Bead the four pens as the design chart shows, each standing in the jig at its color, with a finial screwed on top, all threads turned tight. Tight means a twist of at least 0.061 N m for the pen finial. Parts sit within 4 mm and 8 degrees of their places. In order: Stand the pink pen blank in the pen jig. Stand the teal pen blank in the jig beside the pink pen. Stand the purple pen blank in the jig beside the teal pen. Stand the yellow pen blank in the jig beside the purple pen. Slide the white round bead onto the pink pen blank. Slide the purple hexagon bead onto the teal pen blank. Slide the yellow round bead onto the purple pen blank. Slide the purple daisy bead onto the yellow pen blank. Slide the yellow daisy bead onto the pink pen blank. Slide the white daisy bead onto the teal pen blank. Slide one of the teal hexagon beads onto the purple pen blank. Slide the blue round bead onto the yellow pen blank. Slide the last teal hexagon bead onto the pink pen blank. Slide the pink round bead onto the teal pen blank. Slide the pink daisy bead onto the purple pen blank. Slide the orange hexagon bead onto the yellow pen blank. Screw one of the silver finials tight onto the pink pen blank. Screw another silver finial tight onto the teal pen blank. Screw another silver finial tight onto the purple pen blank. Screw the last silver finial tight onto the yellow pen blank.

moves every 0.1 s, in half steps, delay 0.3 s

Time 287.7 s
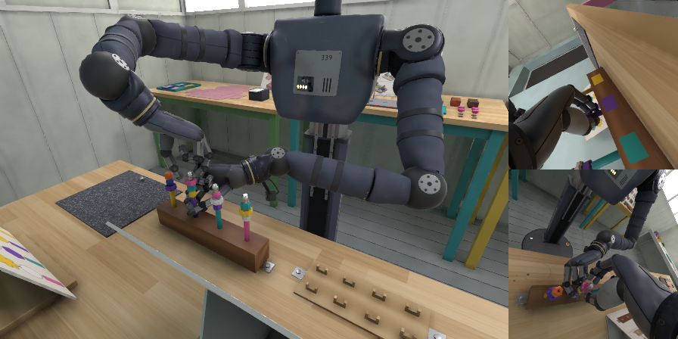C527 R464565375504600492586501551021t515529624i524565625m506565625r490541564l478539557e428502438 L465586373446526420583500444000t514459623i523446625m506452623r490457556l478458551e587578376

R504498505498396511500e544462465
R504498505498396511500
R504496505496396511500e526460488
R504496505497398510500e524448499
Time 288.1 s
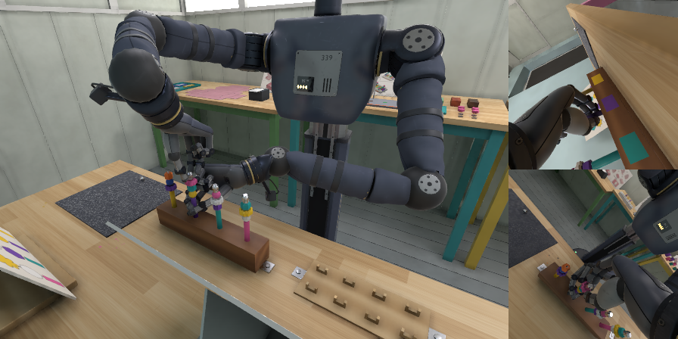C527 R465565375504600493533506594021t515529624i524565625m506565625r490541565l478539559e438501426 L465586373446526420583500444000t514458623i523446625m506452623r490457556l478458551e587578376

R502496506497398510500
R502496506497398510500e499464518
R502498506499398508500
R502498506499398508500
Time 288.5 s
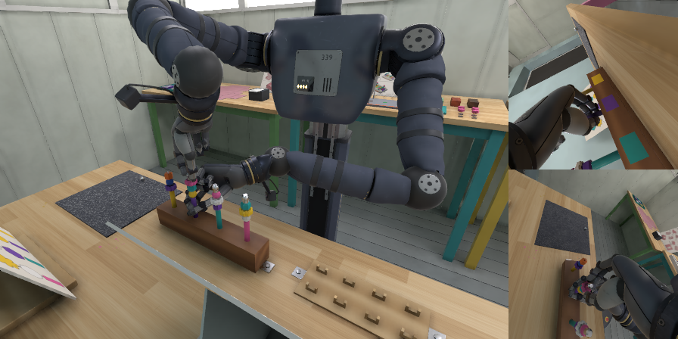C527 R465565375503600493447507584021t515529624i524565625m506565625r490540566l478539560e445490423 L465586373446526420583500444000t514459623i523446625m506452623r490457556l478458551e587578376

R502496506498398507500
R502496506498398507500
R502498506496398508500
R501498504496398508500
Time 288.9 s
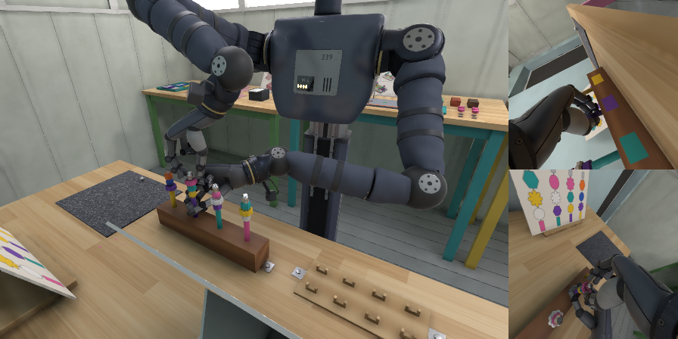C527 R465565376502600493402503521021t515529624i524565625m506565625r490540566l478539560e442484429 L465586373446526420583500444000t514458623i523446625m506452623r490457556l478458551e587578376

R501496504498398507500
R501496504498398507500e442536596
R501498504496398508500
R498498504498406507500
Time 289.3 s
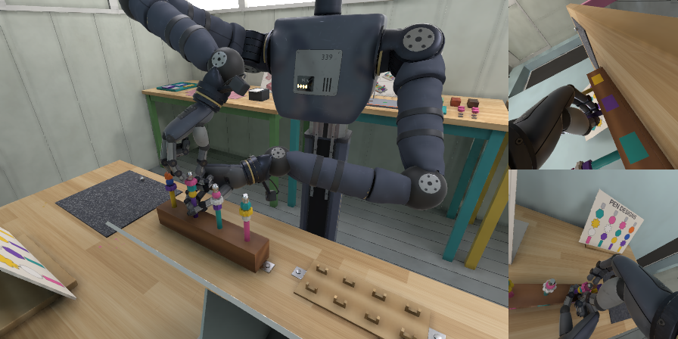C527 R465565376502600493417498445021t515529624i524565625m506565625r490540566l478539560e432483443 L465586373446526420583500444000t514458623i523446625m506452623r490457556l478458551e587578376

R498496504499416506500
R500498503498424504500
R500498500497436502500e493504525
R500496500497450502500
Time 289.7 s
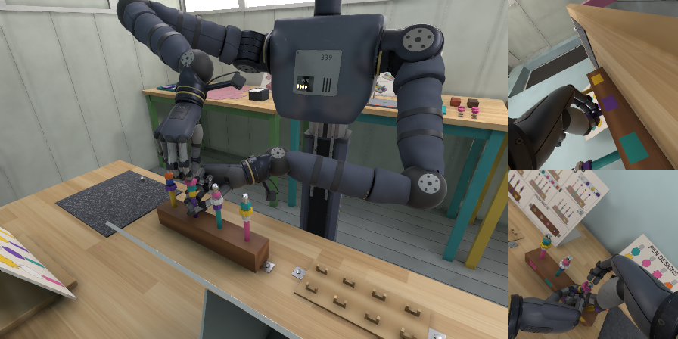C527 R465565376501600493479494402021t515529624i524565625m506565625r490540566l478539560e421489462 L464586373446526420583500444000t514459623i523446625m506452623r490457556l478458551e587578376

R498496501498470501500
hold
hold
hold
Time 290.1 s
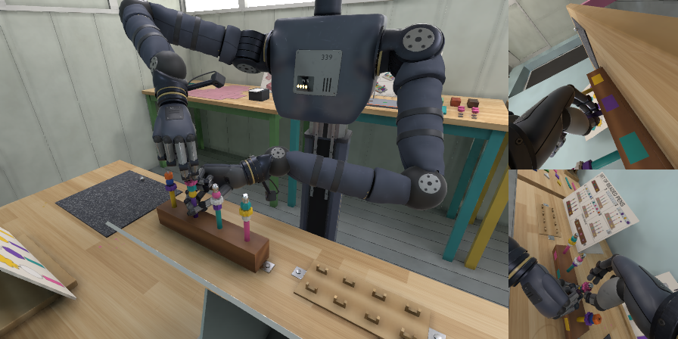C527 R465565376501600493528493404021t515529624i524565625m506565625r490540566l478539560e420490468 L464586373446526420583500444000t514459623i523446625m506452623r490457556l478458551e587578376

R504498505500504500500t500505500i500496500m500496500
R504498505500508500500e497508502
Ri500496500m500496500
Rt500504500i500496500m500496500
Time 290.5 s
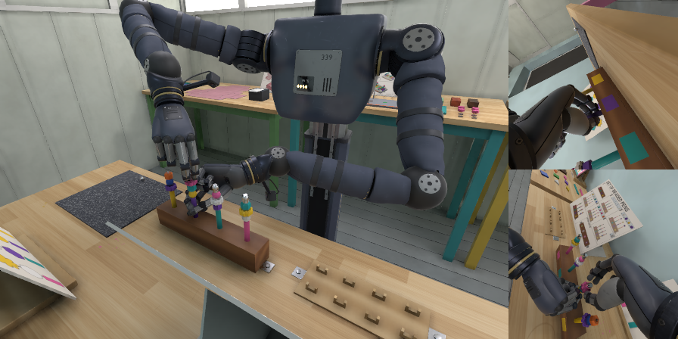C527 R464565376502600493533492406021t515529624i524565625m506565625r490540566l478539560e420490468 L465586373446526420583500444000t514459623i523446625m506452623r490457556l478458551e587578376

Rt500504500i500496500m500496500
Rt500504500i500495500m500496500
Rt500504500i499500500m500496500
R504498505500504500500t500502499i499499499m500500499
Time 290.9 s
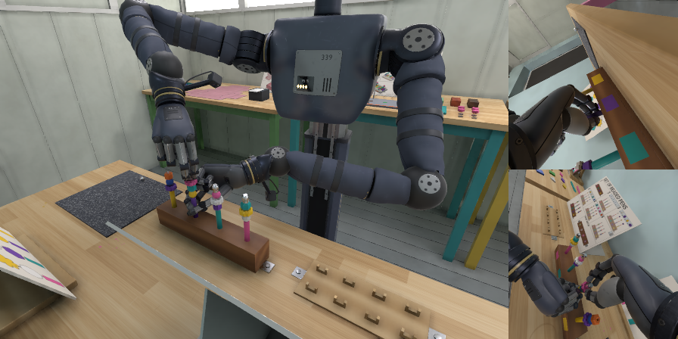C527 R464565376501600493529493405011t515534624i524560625m506560625r490540566l478539560e420491469 L465586373446526420583500444000t514459623i523446625m506452623r490457556l478458551e587578376

R505498506500524497500t500507498i499496499m500498499r500500499l501500499e492522503
R505498506500548497500t501509497i499494498m500497498r500500497l501500497e489540498 Lm499512492
R504498505500572497500m499495498e492550479
R502498503501588494500t502510497i499494498m499494498r500500497l501500497e499544456
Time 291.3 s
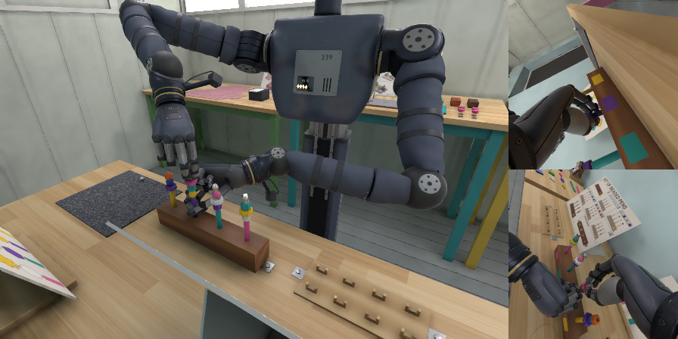C527 R464565376501600493528493404007t515537625i524559626m506557625r490540566l478539560e420491469 L465586373446526420583500444000t514459623i523446625m506452623r490457556l478458551e587578376

R504498502500598493500t502511496i499493498m499493497r500500497l501501498
R504496502500602493500m500495498l501500498
R504496502501604494500t502512496i498492497r500500497l500500498
R504496502504606495500l500500498e549474399
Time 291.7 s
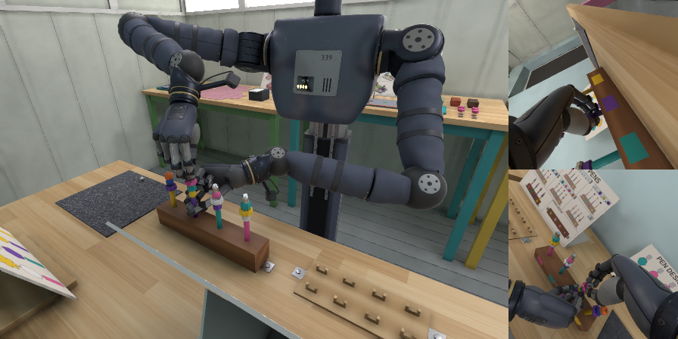C527 R465565376502600493478494403005t515538624i524558625m506557625r490540563l479539556e418500464 L465586373446526420583500444000t514458623i523446625m506452623r490457556l478458551e587578376

R504496502502604493500r500501497l500500498
R502496503502604493500e553484421
R502498503504604495500l500501499e562462429
R502496503504604495500r499501498l500501499e566448441
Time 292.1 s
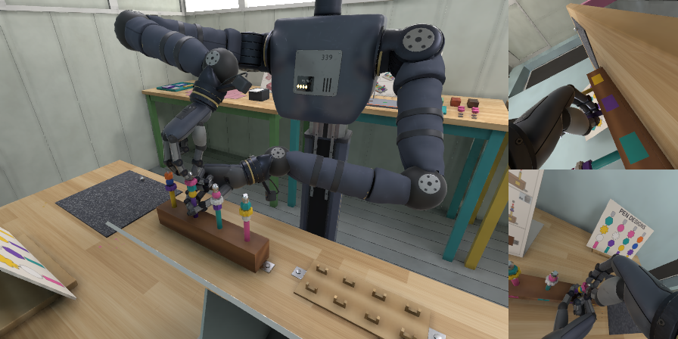C527 R465565376502600493421497439004t515538624i524558625m506555624r491540560l479539554e426498444 L465586373446526420583500444000t514459623i523446625m506452623r490457556l478458551e587578376

R502496503502604493500e552468456
R500496503502604493500e539486466
R500496503501604492500r500502499l500501499e529490476
R501496504501604492500
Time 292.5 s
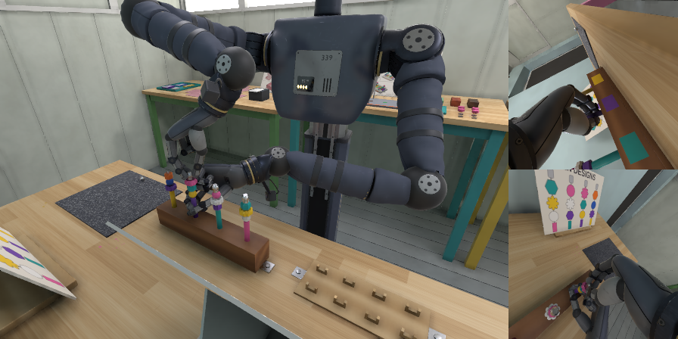C527 R465565376502600493403503524004t515538624i524558625m506555624r490541557l479540552e439491429 L465586373446526420583500444000t514458623i523446625m506452623r490457556l478458551e587578376

R501496504501602492500
R499496506501602492500
R499496506501602492500e478518514
R499496506501602492500
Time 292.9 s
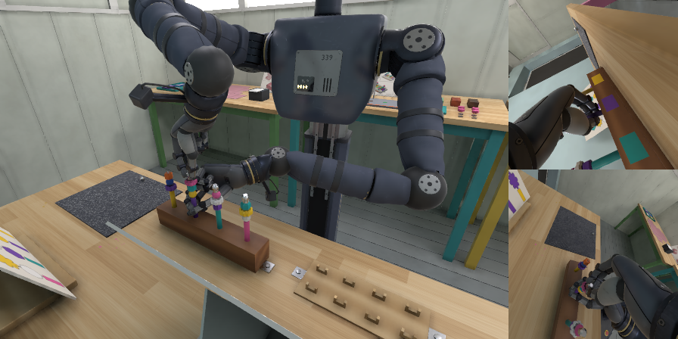C527 R465565375502600493451507587004t515538624i524558625m506555624r490543556l478541551e445490423 L465586373446526420583500444000t514458623i523446625m506452623r490457556l478458551e587578376

R500498507501604492500
R500496507500604493500
R500496507500604493500
R500496507500604493500
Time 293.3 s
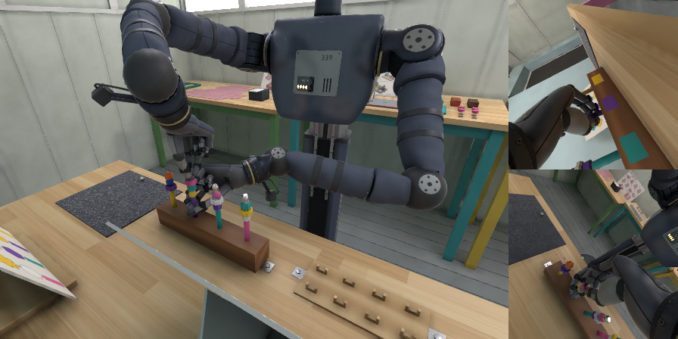C527 R465565375502600493517506598004t515538624i524558625m506555624r490543556l478541551e441495425 L465586373446526420583500444000t514458623i523446625m506452623r490457556l478458551e587578376

R502496509498602491500
R503496508498602491500
R503496508500604493500
R503496508500604493500
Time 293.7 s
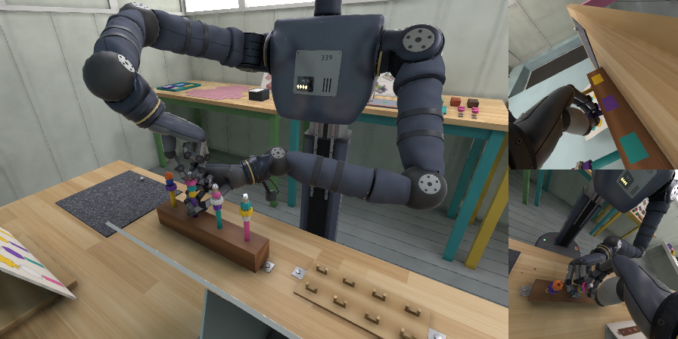C527 R464565375501600493588502547004t514538624i524557625m506555624r490543556l478541551e430496438 L464586373446526420583500444000t514459623i523446625m506452623r490457556l478458551e587578376

R503496508498604491500
R503496508497602492500
R505496506498582494500e513440538
R506496505498558497500e521444512
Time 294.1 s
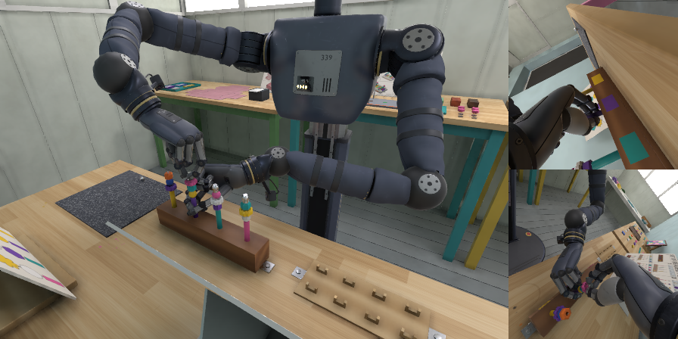C527 R464565375501600494595497470004t514538624i524558625m506555624r490543556l478541551e422493456 L465586373446526420583500444000t514459623i523446625m506452623r490457556l478458551e587578376

R505496504499542498500e522452503
R504496505499526498500e514474499
Rt503508497i499494498m500498499
hold
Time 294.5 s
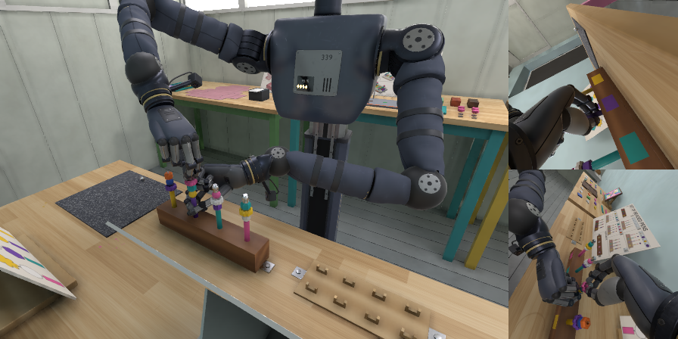C527 R464565376502600493559493420004t515538624i524558625m506556624r490543556l478541551e424482464 L464586373446526420583500444000t514459623i523446625m506452623r490457556l478458551e587578376

hold
hold
hold
R506494505
hold
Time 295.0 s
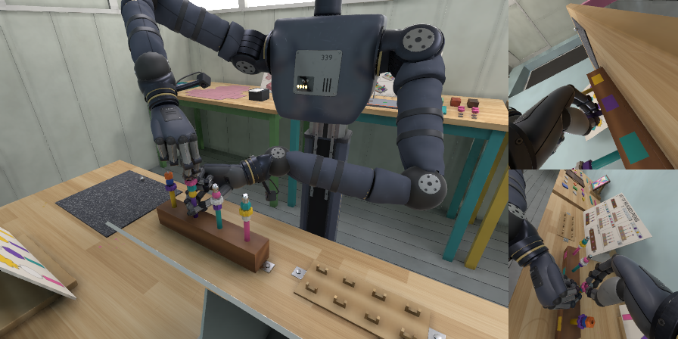C527 R464565376502600493549493413004t515538624i524558625m506556624r490543556l478541551e426478464 L465586373446526420583500444000t514459623i523446625m506452623r490457556l478458551e587578376

hold
R505494504498494501500t502508498
R505494504498486501500t501503499i499498499m500499499
R504494505500468503500t500499500i500501500m500501500
R504494505500448503500t500498500i500502500m500503500 Lt505468483m499511493
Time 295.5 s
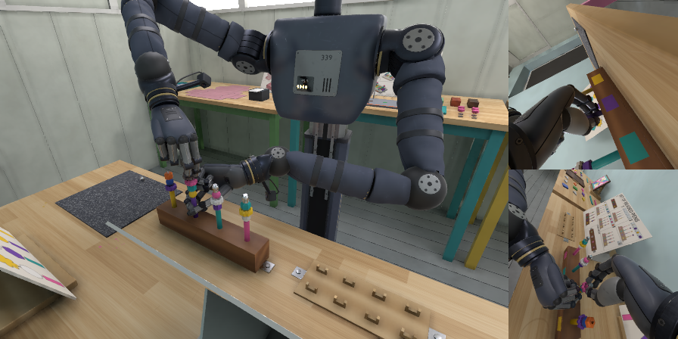C527 R464565376502600493549493413004t515538624i524558625m506556625r490543556l478541551e426478464 L465586373446526420583500444000t514459623i523446625m506452623r490457556l478458551e587578376

R504496505499428506500t500497500i500503500m500504500
R502498503498414507500t500497500i500505500m500504500
R504498502498404507500t500494500m500506500r500499502l501498502
R504498502498398507500i500503500m500505501r500498506l500498505
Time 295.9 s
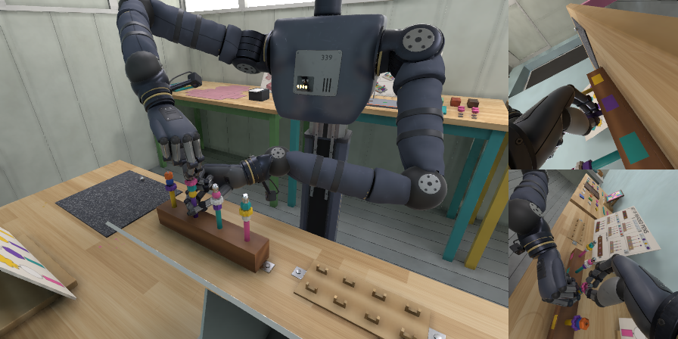C527 R464564376502600493569494428008t515536624i524559625m506557625r490543556l478541551e421490465 L464586373446526420583500444000t514459623i523446625m506452623r490457556l478458551e587578376

R504498502499396508500r500498504l500499504
R504498502499396508500r500497504l500501504e540502410
R504498502499396508500r500498504l501500504
R502498503500396510500l501499504
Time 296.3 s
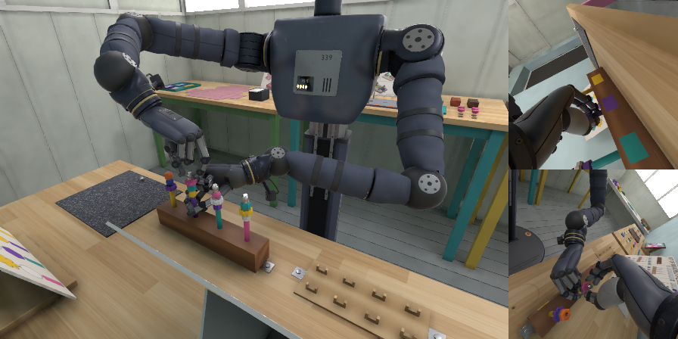C527 R464564376502600492598497481017t515531624i524564625m506563625r490543557l479540552e421501453 L465586373446526420583500444000t514459623i523446625m506452623r490457556l478458551e587578376

R502498503498396511500
R504498502498396511500r500500502
R502498503498398511500r500501501
R502498503498398511500r500501501e544464465
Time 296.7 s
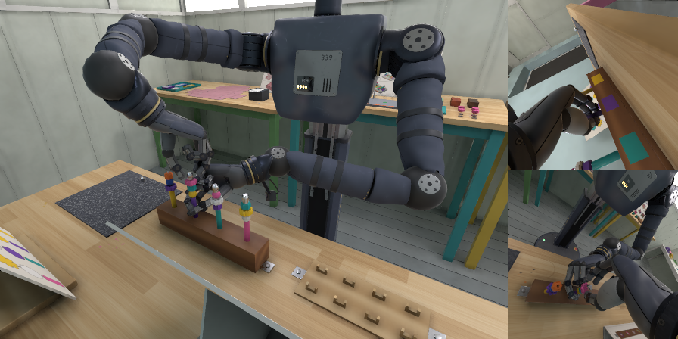C527 R465564376503600493576502565021t515529624i524565625m506565625r490539564l479539558e431502435 L465586373446526420583500444000t514459623i523446625m506452623r490457556l478458551e587578376

R504498505496396511500e539450476
R504496505496396511500e533446488
R504498505498396511500e525452497
R502496506497396510500
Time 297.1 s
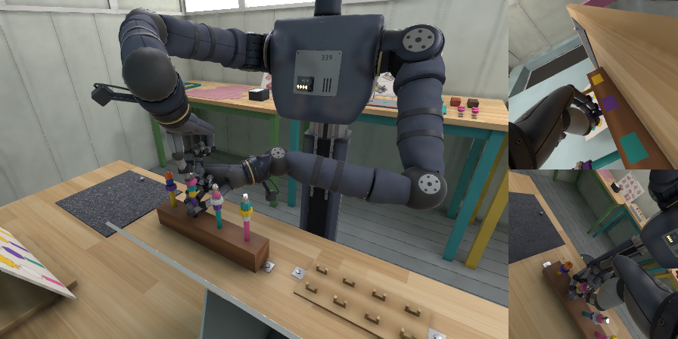C527 R465565375503600493507507600021t515529624i524565625m506565625r490540565l479539559e440498425 L464586373446526420583500444000t514459623i523446625m506452623r490457556l478458551e587578376

R502496506499398508500
R502498506499398508500e491470524
R504498505499398508500
R502496506499398508500e465490546
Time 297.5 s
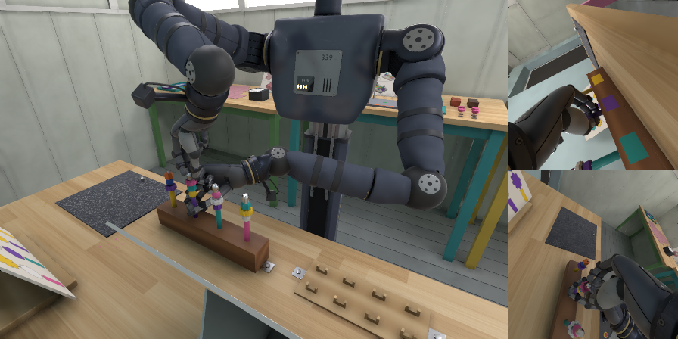C527 R465564376502600493432507573021t515529624i524565625m506565625r490540566l479539559e444488424 L465586373446526420583500444000t515458623i523446625m506452623r490457556l478458551e587578376

R502496506498398507500
R501496504496398508500
R501498504496398508500
R501498504498398507500e449504585
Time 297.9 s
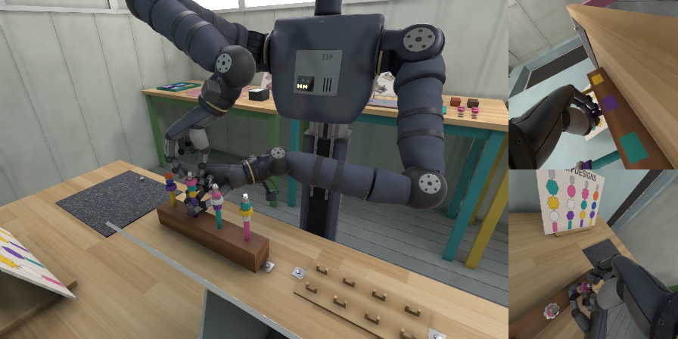C527 R465565376501600494400502503021t515529624i524565625m506565625r490540566l479539559e440484432 L465586373446526420583500444000t515458623i523446625m506452623r490457556l478458551e587578376

R501498504498398507500e448520594
R501498504498398507500e446542598
R499498506498406507500
R498496504496416505500
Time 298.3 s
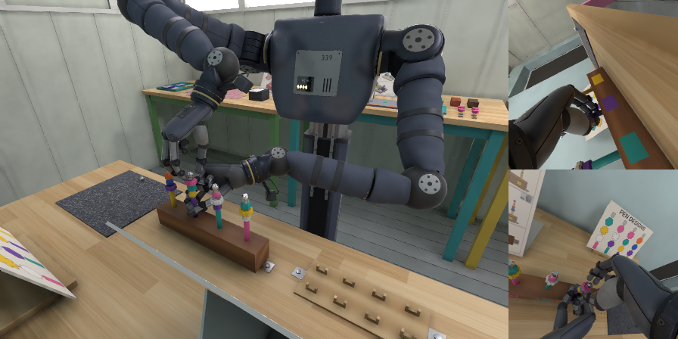C527 R465565376501600493428496431021t515529624i524565625m506565625r490540566l479539559e429484448 L465586373446526420583500444000t515459623i523446625m506452623r490457556l478458551e587578376

R500498503498424504500
R500498503500434503500
R498496501498446501500e498500514
R500496500498468501500
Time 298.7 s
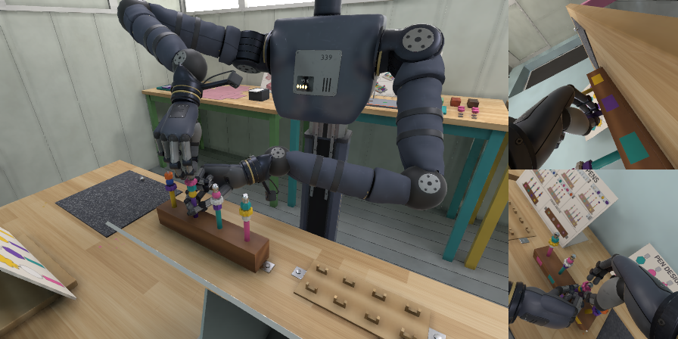C527 R465564377501600493492493401021t515529624i524565625m506565625r490540566l479539559e420490465 L465586373446526420583500444000t515459623i523446625m506452623r490457556l478458551e587578376

R501498502498488501500
hold
hold
hold
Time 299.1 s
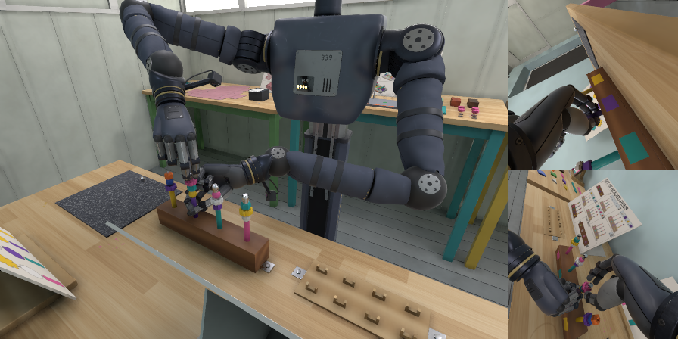C527 R465564376502600493532493405021t515529624i524565625m506565625r490540566l479539559e420490469 L464586373446526420583500444000t515459623i523446625m506452623r490457556l478458551e587578376

hold
hold
R502498503
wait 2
R502500503500504500500t500503500i500497500m501497500
R501500504500506500500t500505500i500496500m501495500e497508502
R501500504498504501500i500495500m500495500
R502498503t500504500i500495500m500495500
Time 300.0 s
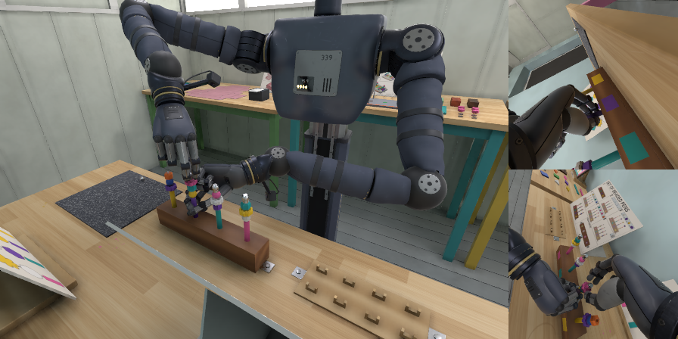C527 R464565376502600493533493406021t515529624i524565625m506565625r490540566l479539559e420490469 L465586373446526420583500444000t515459623i523446625m506452623r490457556l478458551e587578376

Rt500504500i500495500m500495500
R502496503500500500500t500504500i499499500m500494500
Rt500504500i499501500m500500499
R502498506500504500500t500503499i499497499m500498498
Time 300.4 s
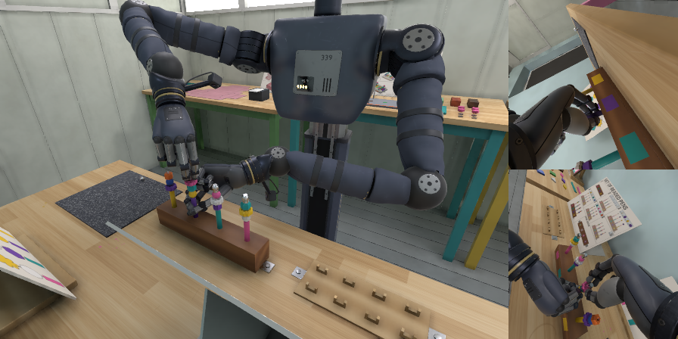C527 R464565376501600492530492405010t515534624i524560625m506559626r490540566l479539559e419492469 L465586373446526420583500444000t515459623i523446625m506452623r490457556l478458551e587578376

R504500505502524499500t501507497i499493498m499495497r500500499l500500498e493522500
R504498505500548497500t501511496i499491497m499492497r500500497e491540494
R504498505501570494500l501500497e489550486
R504498505501584494500r500500497e499546458
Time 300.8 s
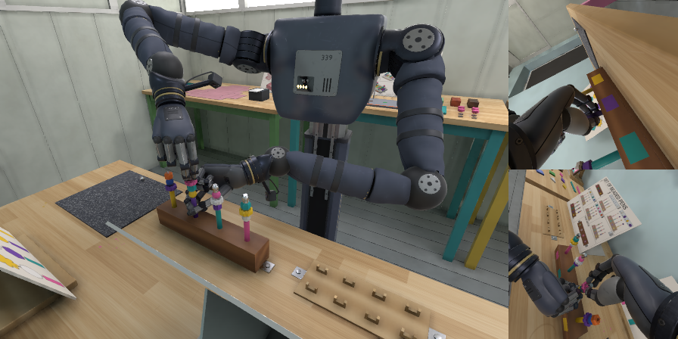C527 R464565376501600492529492405007t515537625i524559626m507558626r490540566l479539559e419491469 L465586373446526420583500444000t515459623i523446625m506452623r490457556l478458551e587578376

R504496505501594494500m500495498r500500497l501501497
R504496502501602494500r500500497
R504496502501604494500t501511496i498492497r500500497l500500498 L506500518
R502496503501604494500r500500497l500500498e548480400
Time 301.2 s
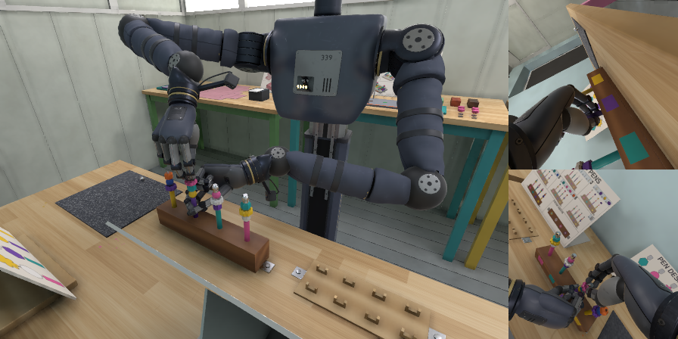C527 R464565376502600493488494401004t515538624i524557625m506555625r490540563l479539557e418501465 L464586373446526420583500444000t515459623i523446625m506452623r490457556l478458551e587578376

R504496502502604493500e552478406
R504498502502604493500e557478415
R502498503502604493500i498493498r499501499l500501499e562458429
R502496503504604492500e563450443
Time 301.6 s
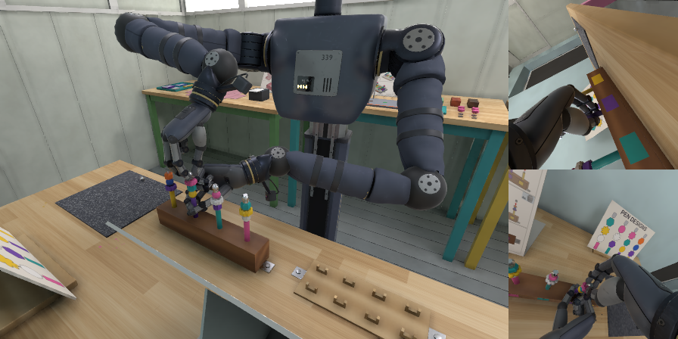C527 R465565376502600493416497445004t515538624i524557625m506555625r491540559l479540554e425499445 L464586373446526420583500444000t515459623i523446625m506452623r490457556l478458551e587578376

R501496502502604493500
R500496503502604493500t502512496r500501499l500501499
R500496503501604492500
R501496504501604492500
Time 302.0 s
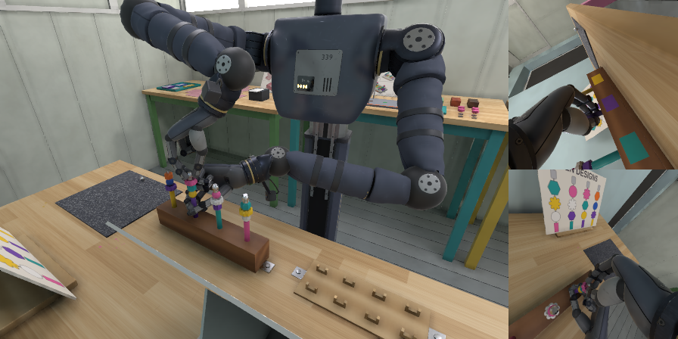C527 R465565376502600493401503512003t514538624i524557625m506555625r490540557l479540552e438492429 L464586373446526420583500444000t515459623i523446625m506452623r490457556l478458551e587578376

R501496504501604492500r500502499
R501496504501602492500
R499498506501602492500
R499496506500604493500
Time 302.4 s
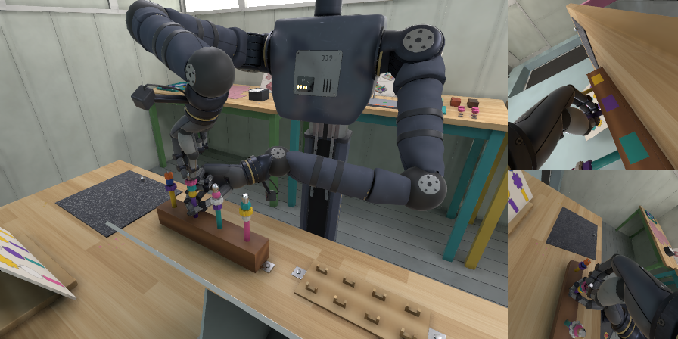C527 R465565375502600493440507580004t514537624i524557625m506555625r490541557l478542551e442497423 L464586373446526420583500444000t515459623i523446625m506452623r490457556l478458551e587578376

R499496506500604493500e465508536
R499498506501602492500
R500496507500604493500i498493497m500497499
R500496507500604493500
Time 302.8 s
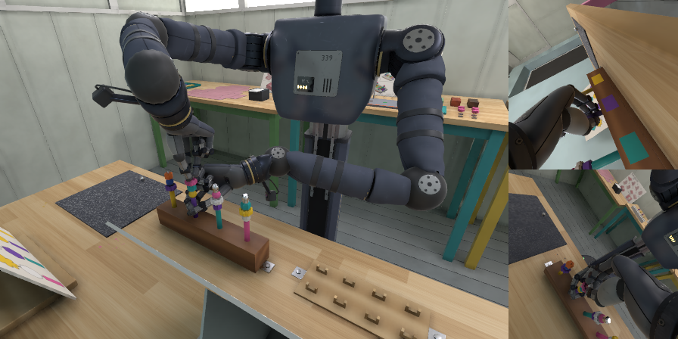C527 R465565375502600493515506599004t515537624i524557625m506554625r490543556l478542551e438502426 L464586373446526420583500444000t515459623i523446625m506452623r490457556l478458551e587578376

R500496507498604491500
R500496507498604491500e455490591
R502496509500604493500
R502496509500604493500
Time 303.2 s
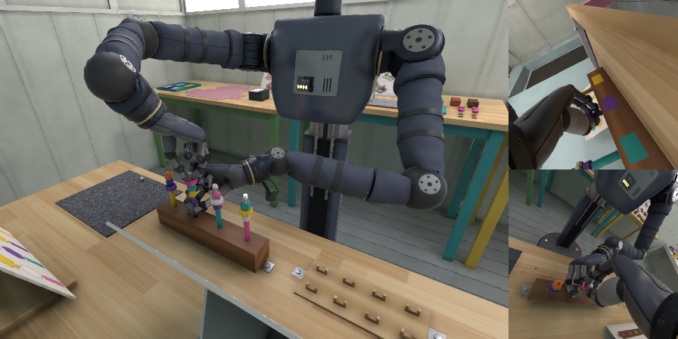C527 R464565375501600493582503558004t514537624i524557625m506555625r490543556l478542551e428504438 L464586373446526420583500444000t515459623i523446625m506452623r490457556l478458551e587578376

R503496508498598494500
R503496508498590494500
R503496508498582494500
R505496506496572495500
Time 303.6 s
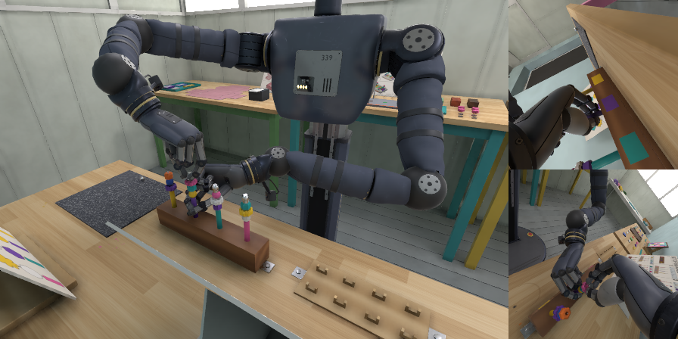C527 R464565375502600494596497472004t514538624i524557625m506555625r490543556l478542551e420501457 L464586373446526420583500444000t515459623i523447625m506452623r490457556l478458551e587578376

R505496506498556497500
R504496505499528498500
R504496505
R504496505498500501500
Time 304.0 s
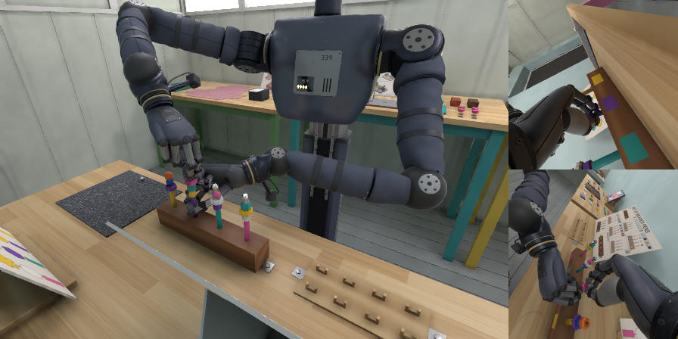C527 R464565376502600493560493420003t514538624i524557625m506555625r490543556l478542551e420490466 L464586373446526420583500444000t515459623i523446625m506452623r490457556l478458551e587578376

R504496505
hold
hold
R504496505498494501500t502510497
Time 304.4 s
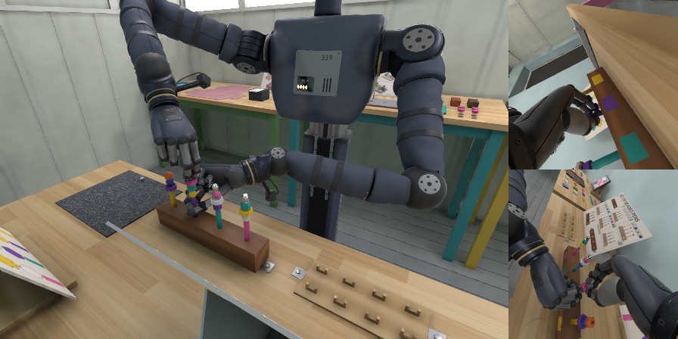C527 R464565376502600493550493413004t514538624i524557625m506555625r490543556l478542551e422485466 L464586373446526420583500444000t515459623i523447625m506452623r490457556l478458551e587578376

R504496505498486501500t501505499i499496499m500499500
R502496503500468503500t500499500i500501500m500501500
R502496503501448504500t500499500i500502500m500502500
R502496503499430506500t500497500i500503500m500503500
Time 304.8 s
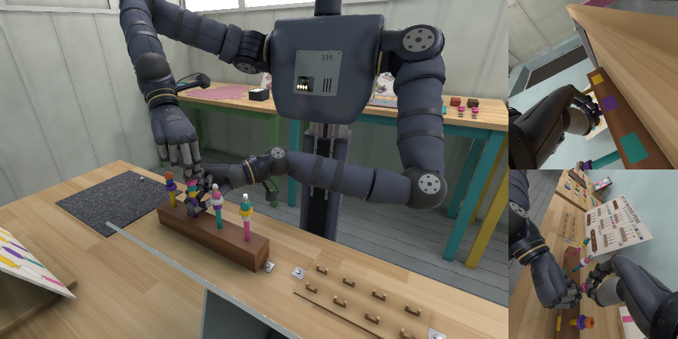C527 R464565376501600492551493414004t514538624i524557625m506555625r490543556l478542551e422485466 L464586373446526420583500444000t515459623i523446625m506452623r490457556l478458551e587578376

R502496503496416505500t500496500i500504500m500505500
R502498503498406507500t500494500i500506500m500509500r500499502l500499502
R502498503499400508500i500504500r500498506l500499503
R504498502499398508500m500504500r500499505l501497504e530510413
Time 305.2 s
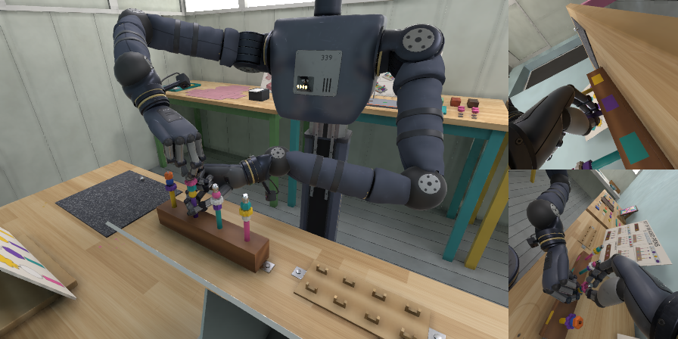C527 R464565376501600493584495446009t514535624i524561626m506558625r490543556l478542551e419497464 L464586373446526420583500444000t515459623i523447625m506452623r490457556l478458551e587578376

R503500500499396508500t501498500r500499503l501499505
R503498500499396508500r500500502l500500503
R504498502499396508500r500500502l500500503
R502498503498396511500r500500502
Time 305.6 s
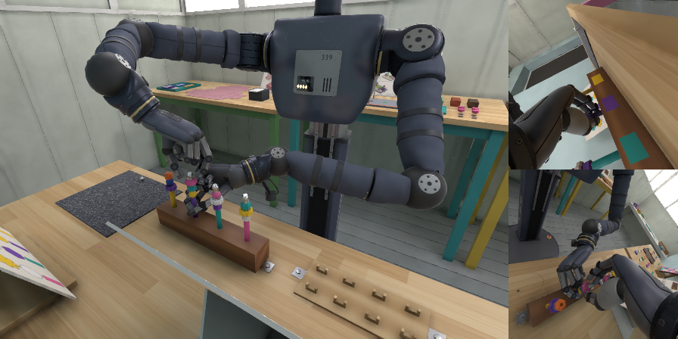C527 R464565376502600492598499519021t514530624i524565626m506565625r490541561l479539555e422503449 L464586373446526420583500444000t515459623i523447625m506452623r490457556l478458551e587578376

R502500503498398511500r500500502e549484441
R502498503498398511500r500500502l500500501
R502498503497396512500e544460462
R502498503496396511500r500499501e544438475
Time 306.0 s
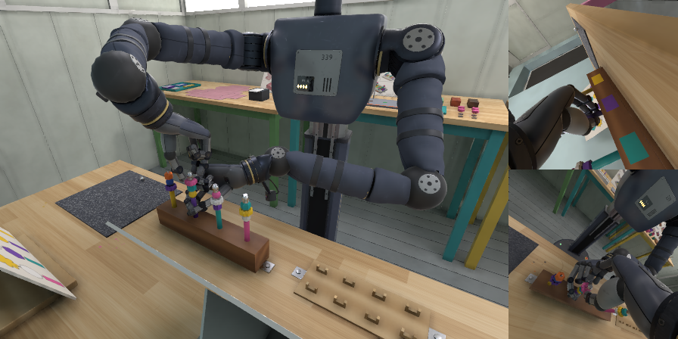C527 R465565375504600493555504584022t515529624i524565626m506565625r490541563l478539558e432504432 L464586373446526420583500444000t515459623i523447625m506452623r490457556l478458551e587578376

R501496504497396510500r500499501
R501496504498396511500e518466497
R501496504497396510500
R504496505497398510500
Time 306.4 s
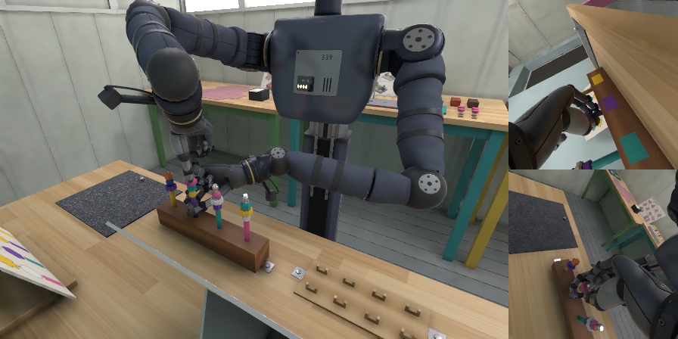C527 R465565375503600493478508597022t515529624i524565626m506565625r490541565l478539559e442496424 L465586373446526420583500444000t515459623i523446625m506452623r490457556l478458551e587578376

R502498506499398508500e489472526
R502498506499398508500
R502498506498398507500
R502496506498398507500
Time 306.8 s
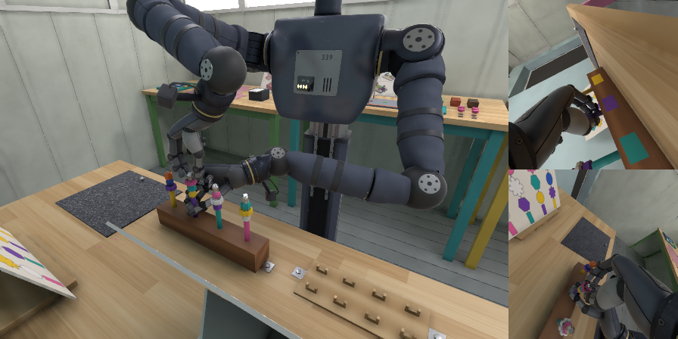C527 R465565376502600493415505552022t515529624i524565626m506565625r490540566l478539559e443489425 L464586373446526420583500444000t515459623i523447625m506452623r490457556l478458551e587578376

R499496506496398508500
R501498504496398508500
R501498504498398507500
R501498504498398507500
